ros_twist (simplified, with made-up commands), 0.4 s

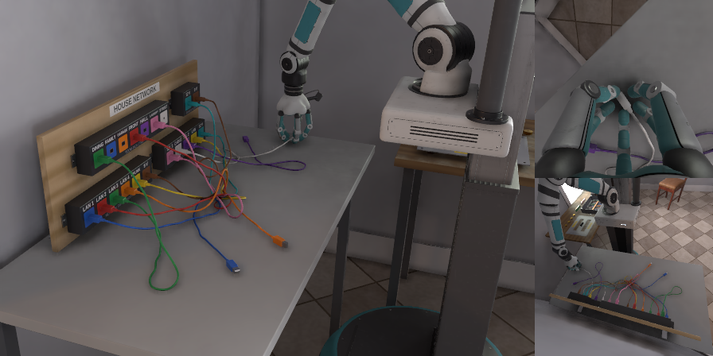R 501 -241 19, 0 -7 -100, 6 100 -7, 31, tips 0 -23 147, 22 -7 146, 13 19 147, -14 19 147, -22 -7 146. Base. Camera -5 1532 707, 29 -86 -41, -94 -33 3

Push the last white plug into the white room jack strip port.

twist: {linear: {x: 0.000, y: 0.000, z: -0.011}, angular: {x: 0.02, y: 0.00, z: 0.00}}
gripper: {position: 0.030}
thumb: {thumb_x: 0.000, thumb_y: 0.003, thumb_z: -0.002}
index: {index_x: 0.000, index_y: 0.000, index_z: 0.000}
middle: {middle_x: 0.000, middle_y: 0.000, middle_z: 0.000}
ring: {ring_x: 0.000, ring_y: 0.000, ring_z: 0.000}
little: {little_x: 0.000, little_y: 0.000, little_z: 0.000}
cmd_vel: {linear: {x: 0.000, y: 0.000}, angular: {z: 0.000}}
